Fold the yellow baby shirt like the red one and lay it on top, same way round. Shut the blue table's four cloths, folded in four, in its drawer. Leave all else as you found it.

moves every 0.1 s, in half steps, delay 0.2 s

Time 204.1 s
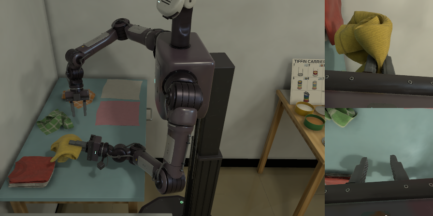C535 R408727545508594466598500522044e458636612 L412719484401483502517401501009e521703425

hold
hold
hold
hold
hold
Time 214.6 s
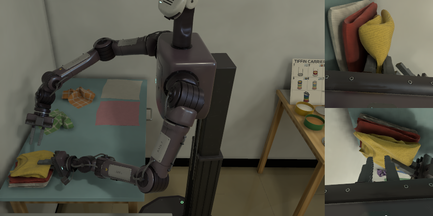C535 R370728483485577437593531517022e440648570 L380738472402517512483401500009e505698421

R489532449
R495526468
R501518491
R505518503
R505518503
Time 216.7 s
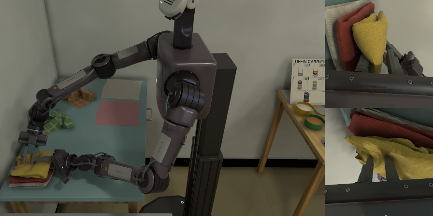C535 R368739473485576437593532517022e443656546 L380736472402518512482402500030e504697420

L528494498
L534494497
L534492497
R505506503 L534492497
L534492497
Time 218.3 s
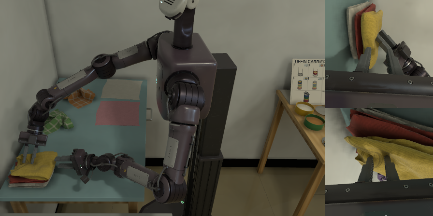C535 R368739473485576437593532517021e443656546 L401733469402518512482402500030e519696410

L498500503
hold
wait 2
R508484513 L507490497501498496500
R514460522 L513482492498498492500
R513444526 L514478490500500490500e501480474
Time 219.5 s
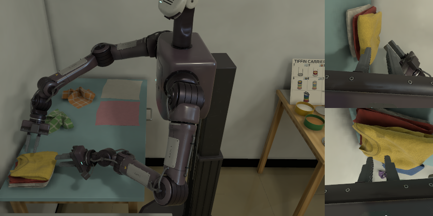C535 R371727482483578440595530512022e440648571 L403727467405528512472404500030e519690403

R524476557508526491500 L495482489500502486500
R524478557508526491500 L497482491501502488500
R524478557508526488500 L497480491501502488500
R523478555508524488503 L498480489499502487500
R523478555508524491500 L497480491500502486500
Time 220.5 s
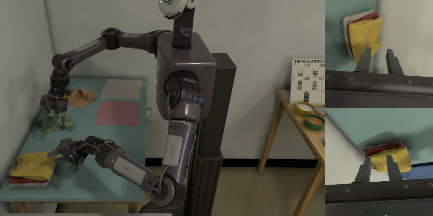C535 R384714514475590465592512464033e447640596 L400717460416552515448415501030e516682394

R525484556506526492500 L497484491501500488500
R522488556503528492500 L494486491499500487509
R524492557504530491500 L493488493499500487500
R523492555503530492500 L492488494498498489505
R523490555503528492500 L495490494498498489500
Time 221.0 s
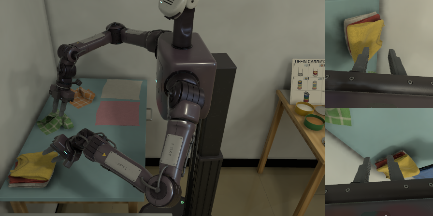C535 R389710529475594476582507443033e452638604 L398713457422560515439421502039e512681395

R525492556503530492500 L494488491498498489504
R525492556503530492500 L493488493499500487500
R525492556503528492500e517488521 L494486491499500487505
R523490555503528492500e513476516 L494488491498498489500
R523490555504530491500 L494488491498498489504
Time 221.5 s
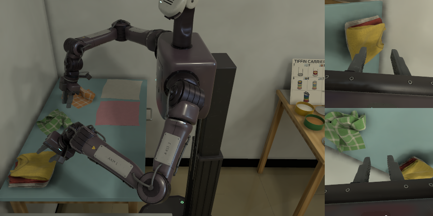C535 R395708544476596486563504422033e458636612 L396710455429569514431428502053e504681399

R524490553503530492500e514466515 L494486491498500489500e476496510
R526492554503530492500e516460516 L495488494498500489505e460492516
R526490554503530492500e519468515 L493488493498498489500
R526490554503528492500e518470512 L494488491499498487504
R523490555503528492500e518472512 L494486491499498487500
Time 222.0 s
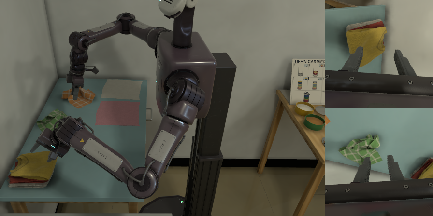C535 R402706559481598494538502408033e464628618 L394707453436576512423436502062e494679402

R524492550503528492500e514476507 L496488492498500489500e464478509
R517494531503518495500e506484502 L499492494499500494500e477482501
hold
hold
hold
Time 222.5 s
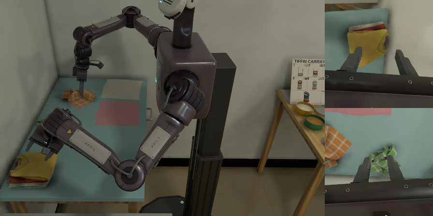C535 R406704571486599500518503402033e468623621 L392705452443582510418443502066e488676404

hold
L502498501
R494508488501502503500 L512498504503502495500
R474526467499504509500 L533500505507504486500e490480493
R461538451498506513497 L544502506509504480500e486460478
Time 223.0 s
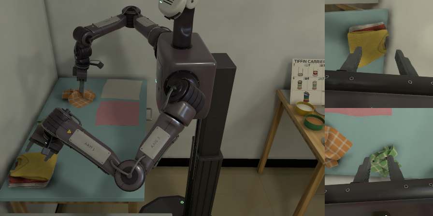C535 R406705570485599501517503402033e467623620 L393705452444582511417444502066e488675404

R459542447498506513500 L547504506509504477500e488446468
R459540450500506514500 L550504505509504477500e491440467
R459538450499506516500 L551502506509506477500e493442471
R461540451497506515500 L550502508511506476500e494448477
R461540451497506515500 L549502510511506476500e495456482
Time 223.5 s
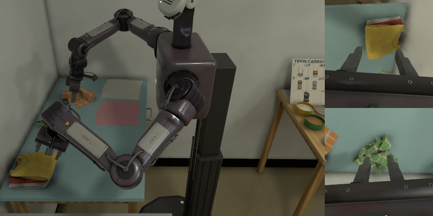C535 R394717557473596501511504401030e457626610 L405706454463591520408462502066e486662396

R455542457498506513500 L553504512510504478489e496464488
R446546470498506513500 L561506518509502477500e500472490
R440548478498506511497 L567506522509502477478e501476491
R439550482498506511500 L569506523510502478500e503482492
R439550482498506511500 L568504525511502476467e503482492
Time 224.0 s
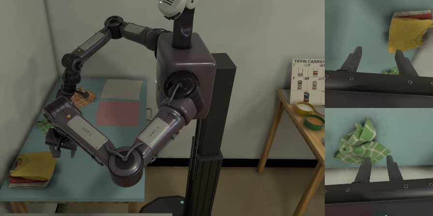C535 R379730546463593501505503400030e448633598 L420708458484594530401483502066e487652391

R439550482498504511500 L568504525511502476500e503478492
R451536486497502508500 L552504519507502483500e502482494
R479516495499502504500 L526502508503500492500
hold
hold
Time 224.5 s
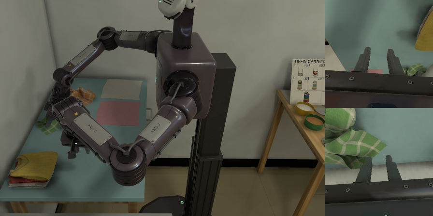C535 R366741542457590501501502400027e443641587 L434709463500593537400499503033e489648388

hold
hold
hold
hold
hold
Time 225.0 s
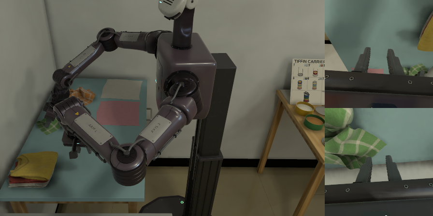C535 R366741542456590501500502400027e443641587 L434709463501593537400500502033e489648389

R502498501
R502498504
hold
R502498501
hold
R503502499
R496518502
R489534505
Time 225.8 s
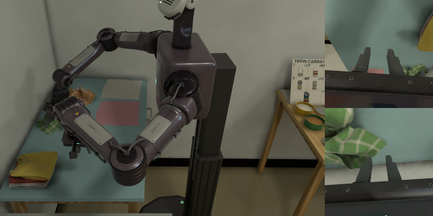C535 R365741543456590501500502400027e443641587 L434709463501593537400500502033e489648389

R487542505
R486540503
R492526502
R499512502
R503506502 L504498501
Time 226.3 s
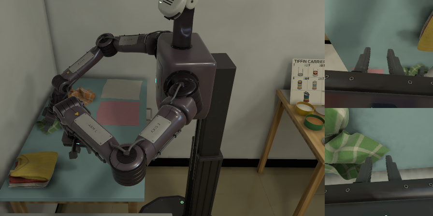C535 R362751543456590501500502400027e443648582 L434709463501593537400500502033e489648389

R504508501
R502508501
R502506501
hold
R502504501
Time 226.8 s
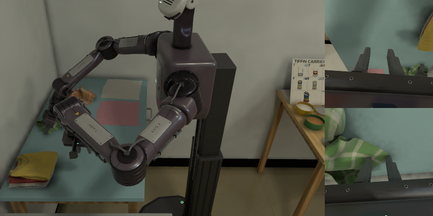C535 R362753544456590501500502400027e443649581 L435709463500593537400500502033e489648388

hold
hold
R503504502500500500495
hold
R504504501
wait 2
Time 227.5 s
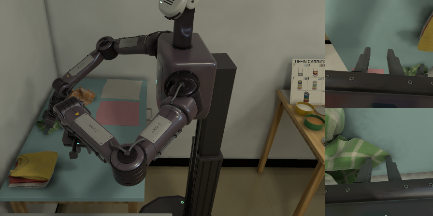C535 R361753543456590501500501400022e443649581 L435709463500593537400500502033e489648389

R503504502501500498496
hold
R503504502
R503504502500500500495
hold
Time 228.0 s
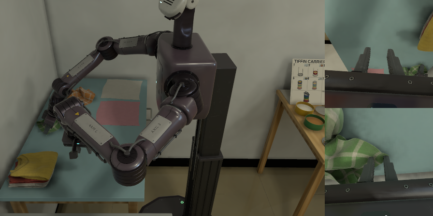C535 R361753543456590501500501400018e443649581 L435709463500593537400500502033e489648389

hold
hold
R503504502500500500496
hold
hold
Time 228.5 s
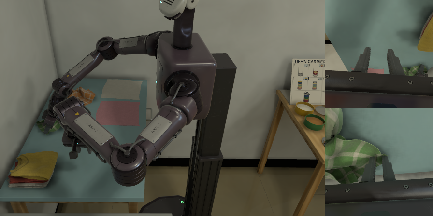C535 R361753543456590501500501400008e443649581 L435709463500593537400500502033e489648389

R505504503501500498497
hold
R504504501500500500505
R504504501500500500495
hold
hold
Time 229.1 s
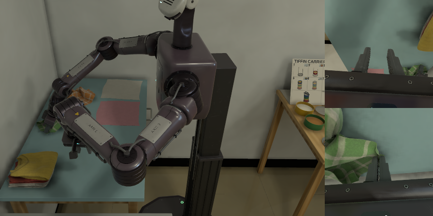C535 R361753543456590501500501400002e443649581 L435709463500593537400500502033e489648389

hold
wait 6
R504500501
R508482498e497486498
R513460495e497470508
R515446496
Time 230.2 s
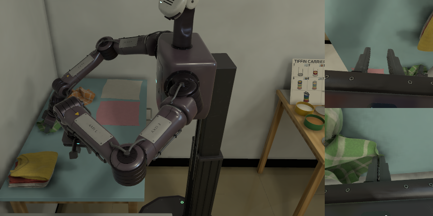C535 R362753543456590501500501400002e443648582 L434709463501593537400500502033e489648389

R518446495
R515446493
R512452494
R507470497
hold
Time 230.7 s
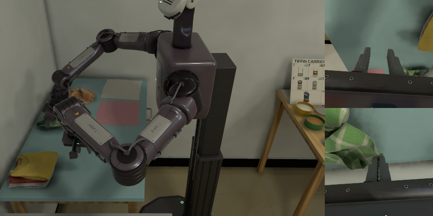C535 R365739541456590501500501400002e443640587 L435709463500593537400500502033e489647388

hold
hold
hold
R511476502504492498500 L503502499506500499500
R518452505508484496500 L503506499510500500500e510498492
